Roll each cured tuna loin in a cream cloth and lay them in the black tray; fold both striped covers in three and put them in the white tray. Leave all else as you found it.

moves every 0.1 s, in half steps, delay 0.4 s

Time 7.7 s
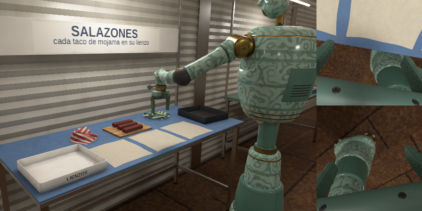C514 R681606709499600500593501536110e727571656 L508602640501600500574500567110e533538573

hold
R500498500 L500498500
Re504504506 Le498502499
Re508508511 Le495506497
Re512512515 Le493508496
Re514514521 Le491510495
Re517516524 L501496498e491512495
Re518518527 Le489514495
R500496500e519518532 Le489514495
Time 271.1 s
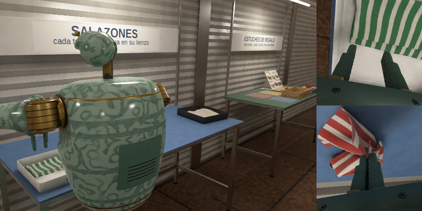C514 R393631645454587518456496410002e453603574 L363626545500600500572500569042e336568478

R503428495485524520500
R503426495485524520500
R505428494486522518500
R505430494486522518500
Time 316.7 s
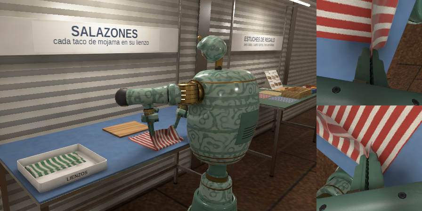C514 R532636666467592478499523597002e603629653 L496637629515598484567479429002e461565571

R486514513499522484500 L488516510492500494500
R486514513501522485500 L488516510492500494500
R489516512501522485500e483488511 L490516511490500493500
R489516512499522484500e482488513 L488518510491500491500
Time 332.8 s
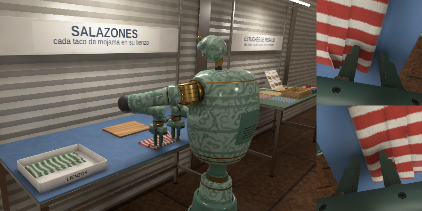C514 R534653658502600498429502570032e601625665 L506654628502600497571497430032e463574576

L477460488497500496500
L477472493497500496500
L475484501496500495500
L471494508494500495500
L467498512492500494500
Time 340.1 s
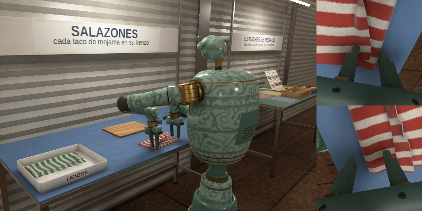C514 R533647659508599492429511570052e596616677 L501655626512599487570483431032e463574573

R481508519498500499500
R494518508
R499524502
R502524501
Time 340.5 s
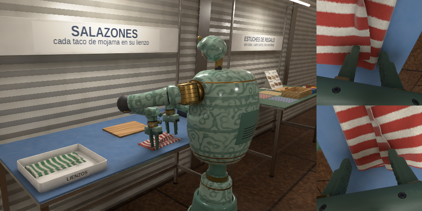C514 R527646665511599488430516569060e591613678 L501655626512599487570483431032e463574573

R504514497
R506504492
R511500488
R517500484
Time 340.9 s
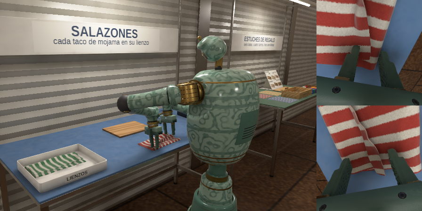C514 R525649668512598487430517569060e589614675 L501655626512599487570483431032e463574573

R519498481
R520498479
R520500479
R519500481
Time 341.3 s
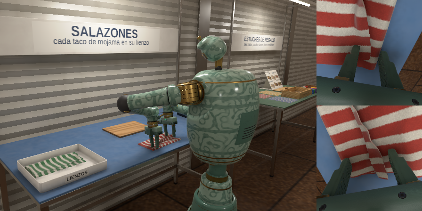C514 R526651666511599487430517569060e590615674 L501655626512599487570483431032e463574573

R518500482
R518500482
R518500482
R515500483
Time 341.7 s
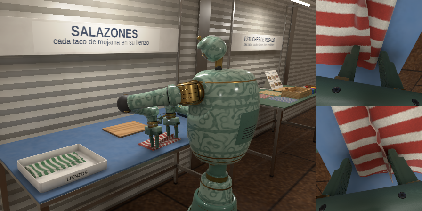C514 R530651662511599487430517569060e594617674 L501655626512599487570483431032e463574573

R510500489
hold
hold
hold
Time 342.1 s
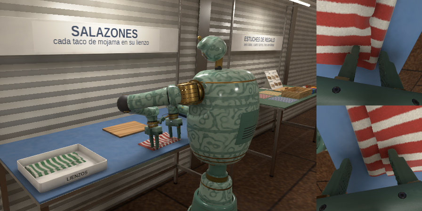C514 R534651658511599487430517569060e597619674 L501655626512599487570483431032e463574573

R499482502504500502494 L500478500504500502504
R499468502506498505493 L500460500504498505505
R499474502504486506500 L499468502504486506500
R500492500500472504500 L499488502501472503500
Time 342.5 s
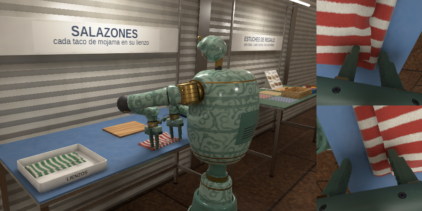C514 R535651657511599487430517569060e597619674 L501655626512599487570483431032e463574573

R498498504500464504500e499490515 L499496502499466502500
R498500504500464504500 L499498502499464502500
R498500504500466504500 L499496502501464503500
R497498505500466504497 L497496501501466503503
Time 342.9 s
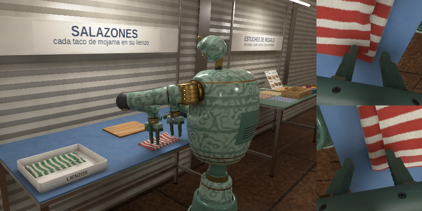C514 R535647657509599491425513564053e597617677 L501649626509599491576487436037e462570572

R497498505500466504500 L495498502501466503500
R498500508500466504500 L494498504502466501500
R498500508500464504500 L495496504502464501500
R497500510499466506500 L495496504499466502500
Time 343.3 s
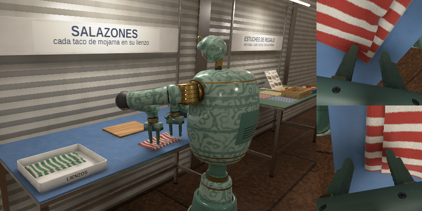C514 R534647658508599493410510542053e597616679 L501649627510599493590488459037e461569571

R496498512499466506500 L494498504499466502500
R496498512500466504500e504504497 L492500503501466503500
R495500511502466505500e502506492 L492500503501464503500
R495500511500466504497e503506495 L489498503499464502500
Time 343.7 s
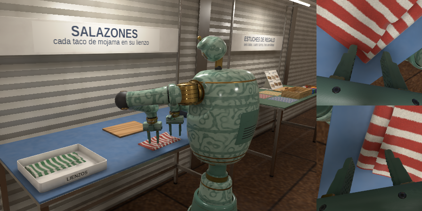C514 R533647660506600495402507517050e597615681 L500648627510599496598489484040e461569569

R494500515500464504500e504504497 L488498505499466502500
R494500515500466504500e504504497 L488498505501466503503
R494500515500466504500e505504496 L488498505501466503500
R494498517500466504500e505504496 L488498505501466503500
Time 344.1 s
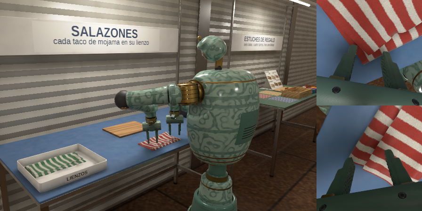C514 R532647663503600496400503491049e598615681 L498648628509600499599491510040e461568569

R494500517502466505500e502504496 L487498507501466503500
R493500519502466505497e502504496 L486500506499466502500e499490502
R494500520500464504500e502504496 L486500506499466502500
R494500520500464504500e503504495 L486498506501464503500
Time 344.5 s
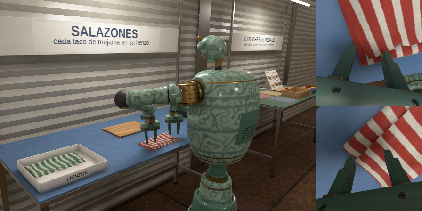C514 R531647666501600496406500465047e599616680 L495648629508600501593493535043e460567568

R494500521500466504500e500504496 L484498505501464503500
R492500520500468504500e500502496 L484498505501468503500
R494500512500480504500 L491500504500480500500
hold
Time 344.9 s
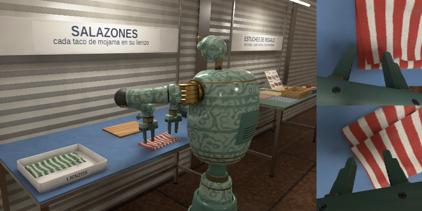C514 R529647670498600496419496442044e599617679 L492648631506600502581494558043e460566569

hold
hold
R504518502e504512484 L502516501
R504534505e507524468 L502534501
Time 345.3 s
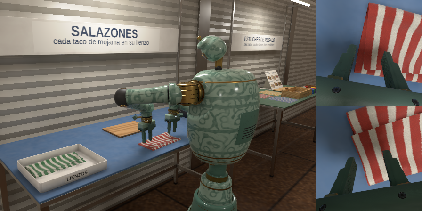C514 R528647674496600496431494428044e599617678 L489648632504600503568495573043e460565568

R504534502e505522469 L502534501
R502526501e504514479 L503526499
R502520501e502508483 L500518500
R500514500e500508482 L500514500
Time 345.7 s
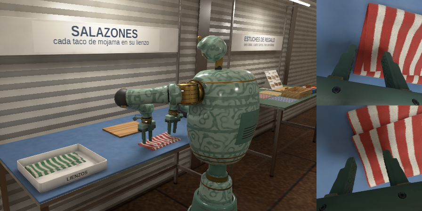C514 R528650674496600496431494428044e599618677 L489650632504600503568495573043e460566569

R501510498e498508481 L500510500
R501506498e498508486 L501508498
Re498504490
hold
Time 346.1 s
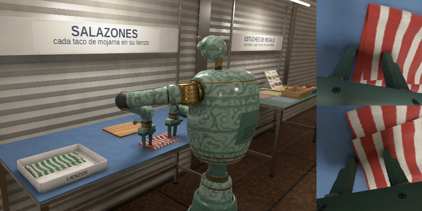C514 R529655675496600496431494428044e600622672 L489656632504600503568495573043e461570570

L501504498500500500500
hold
R501506498
L501506498
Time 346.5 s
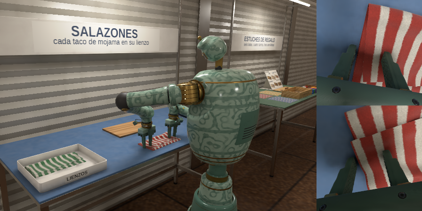C514 R528656675496600496431494428044e600623669 L489657632504600504568495573043e461570570

R501506498500500500495 L501506498500500500496
hold
R499506497498500499493 L502506501501500498490
hold
R500506500500500500493 L500506500500500500493
R499506497499500502500 L502506501
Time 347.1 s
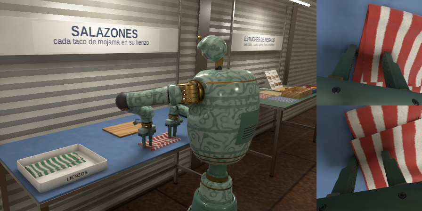C514 R529656675496600497431495428040e600623669 L490657632503600504568495573039e461570570

R500506500500500500494 L502506501500500500494
R499506497 L502506501
R499506497501500498492 L500506500498500499494
R497506496 L502506501
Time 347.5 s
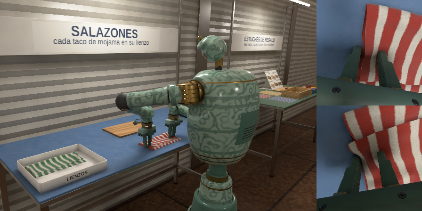C514 R528656674495600496431494428028e600623669 L490657633504600504569494573027e461570570

R498508499498500499493 L502506501499500502493
R497508496 L504506502
R497508496501500498495 L504506502498500499496
R496508495 L504508505498500499500
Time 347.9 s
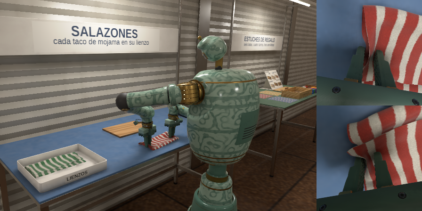C514 R527656673495600495431493428017e599623668 L491657634505600505569493572017e461571571

R497508496 L504508505500500500495
R496510494 L506508505500500500495
R495508493498500499500 L506508505
R496508494 L505508503
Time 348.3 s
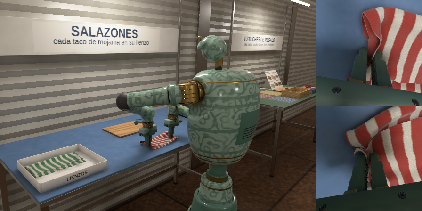C514 R526655672494600495431492428007e598623667 L492657635505600505569493572009e462571571

R499508497498500499495
hold
hold
hold
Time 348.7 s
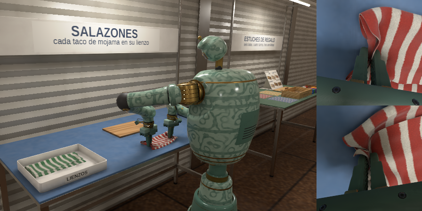C514 R525656671494600495431492428006e597623666 L493657636505600505568493573007e462571573

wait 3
R501502498 L501500498
R501496498 L501494498
R500490500 L500488500
R502484501499500502500 L500484500501500498500
R503482499 L501482498
R502482501 L501482498
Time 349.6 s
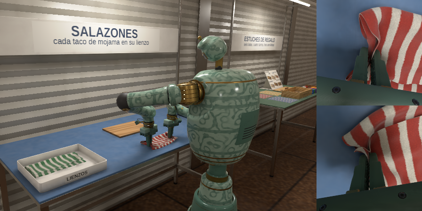C514 R525655671495600494431492428004e597623666 L493656636505600505569493572007e462571573

R502482501 L500484500
R502484501 L498486499
L501490498
L501496498
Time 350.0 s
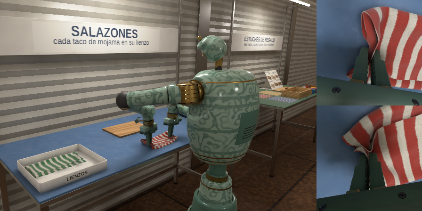C514 R526653671494600494431491428004e597622668 L493654636506600506568492573007e461569572

hold
hold
R501498498499500502500
R501496498 L500498500
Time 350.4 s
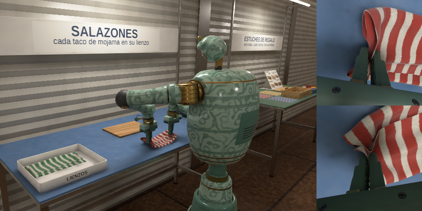C514 R526650672494600494431491428004e597621670 L493651635506600506568492572007e461568571

R499488497 L500486500503500499500
R499476497500502500500 L503474499
R500468496 L503468499501502498500
R503468495497502501500 L504468500
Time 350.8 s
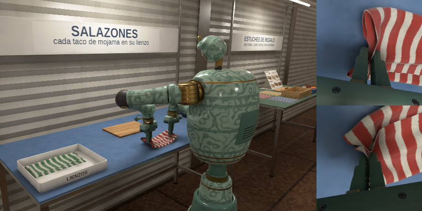C514 R526650671493600493431491428004e597621670 L492651635506600506568492572007e461568571

R503468495 L504468500501502498500
R504468493 L504468500
R507466495500502500500 L505468498500502500500
R509466496 L505466498
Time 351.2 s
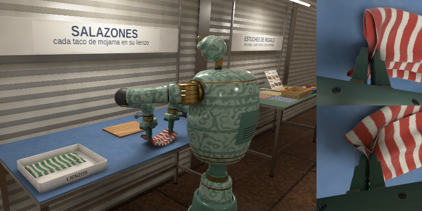C514 R526644671493600494431491429004e596619673 L493645635507600507569490572007e460565570

R512466495498502499500 L510466498500502500500
R516466495498502499500 L513466500500504500500
R518466496500504500500 L516466499
R520464497 L518464500500502500500
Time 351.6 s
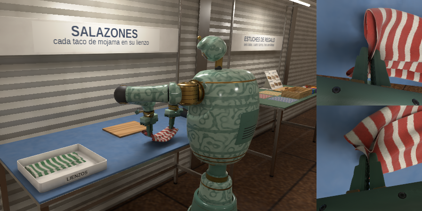C514 R527637670492599493430490430004e596616677 L494638635507599507570490571007e460561569

R524464497 L521464499500502500500
R524466497498502499500 L519466498
R515478497 L512478499500502500500
hold
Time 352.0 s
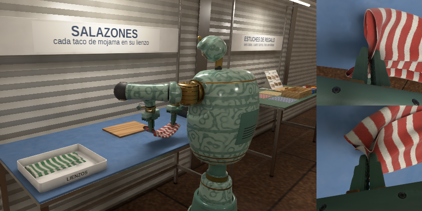C514 R530630669492599493428489431004e597612684 L496631635508599507571490570007e460557569

hold
hold
hold
hold
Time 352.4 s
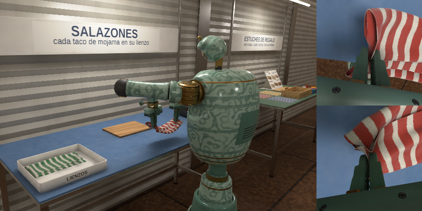C514 R534625668492599492428489432004e598607690 L499625635508599507572490569007e460553570

B500502500
B500507500
B500512500
B500516500
L499500497 B500521500
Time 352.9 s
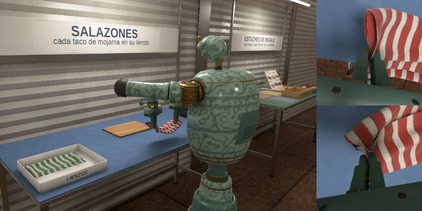C514 R534625668492599492428489432004e598607690 L499625635508599507572490569007e460553570

B500526500
B501530500
B501534500
B500538500
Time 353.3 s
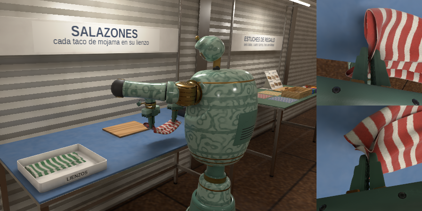C514 R530625664492599492428489432004e595607687 L495625631508599507572490569007e457553567

B500541500
B500545500
B501548500
B501551500
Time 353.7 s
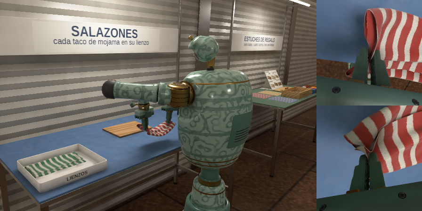C514 R518625654492599492428489432004e582607676 L483626621508599507572490569007e444553555

B501553500
B500555500
B500557500
B500558500
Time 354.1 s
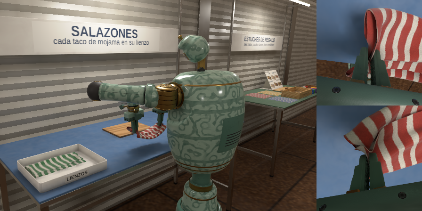C514 R505625642492599492428489432004e571607666 L470625609508599507572490569007e433553545

B501560500
B501560500
B501560500
B500559500
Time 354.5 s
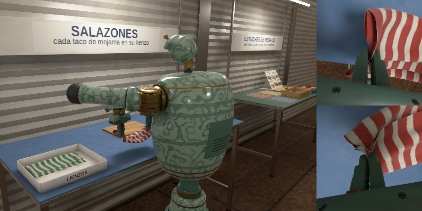C514 R487625626492599492428489432004e554607650 L452625593508599507572490569007e415553530

B500559500
B501558500
B501556500
B501555499
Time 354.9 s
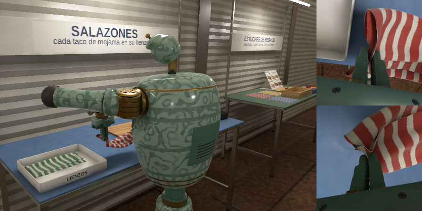C514 R467625608492599492428489432004e534607633 L433626575508599507572490569007e396553512

B500552499
B500551500
B500548501
B501545500
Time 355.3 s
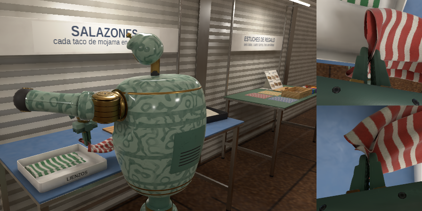C514 R449625592493599492428489432004e516607616 L414626559508599507572489569007e377553495

B501541500
B500536500
B500533500
B500529500
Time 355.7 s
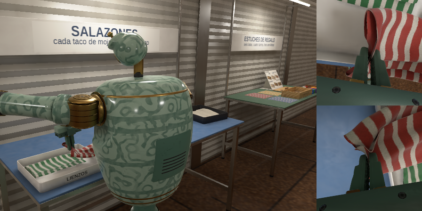C514 R433625577492599492428489432004e499607601 L398626544508599507572489569007e361553481

B500525500
B500521500
B501516500
B500510500
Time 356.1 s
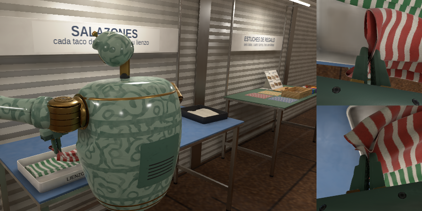C514 R422625567492599492428489432004e487607590 L387625534508599507572490569007e349553470

B500506500
hold
hold
hold
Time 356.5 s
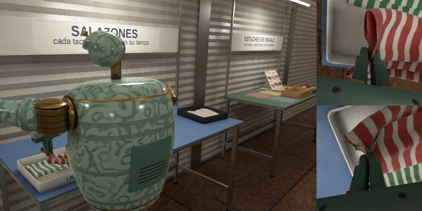C514 R415625561493599492428489432004e480607584 L381626528508599507572489569007e342553464

R498512499 L496512498
R496526495 L493526496
R494532495 L494532495
R493530496 L495530497
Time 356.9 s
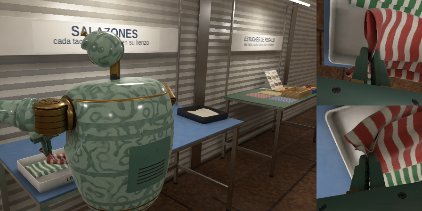C514 R415625561492599492428489432004e479607583 L380626528508599507572490569007e341553462

R496528498 L496530498
R498528499502500501500 L496528498
R500526500 L499526497
R501526498503500499500 L501526498499500502500
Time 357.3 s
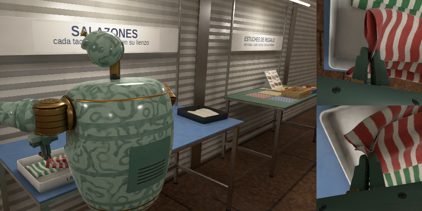C514 R413630560493599492428489432004e480610580 L379631527508599507572490569007e340556462

R501526498 L501526498
R500524500501500498500 L501524498499500502500
R502524501501500498500 L498524499498500504500
R502524501503500499500 L500524500
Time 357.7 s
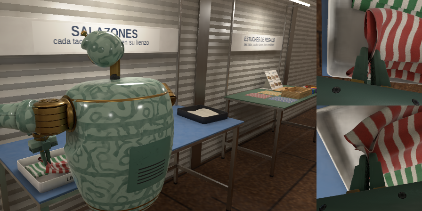C514 R413636560492599493428490432004e481614576 L378637527508599507572490569007e341560462

R503522499503500499500 L500522500
R501520498 L501518498499500502500
R501512498501500498500 L501512498
hold
